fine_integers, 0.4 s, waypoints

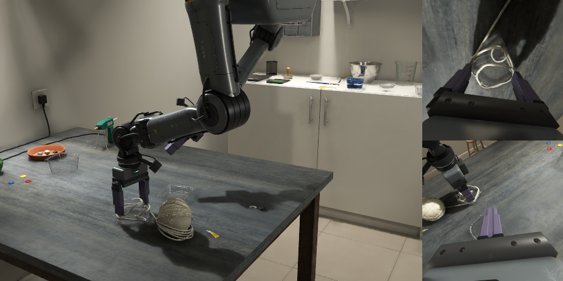R 330 -18 145, 37 69 -62, 88 -47 0, 0. L 315 192 39, 1 2 -100, 9 100 2, 87. Base. Camera -529 1090 592, 51 -81 -29, -85 -53 -2
32971,-1800,14456,-21301,-12760,-10327,0,31453,19193,3866,1342,31331,258,8673,0,0,0

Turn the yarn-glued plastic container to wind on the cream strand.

32950,-1800,14462,-21235,-12909,-10332,0,30922,19240,3870,-325,31369,254,8527,28,1,0
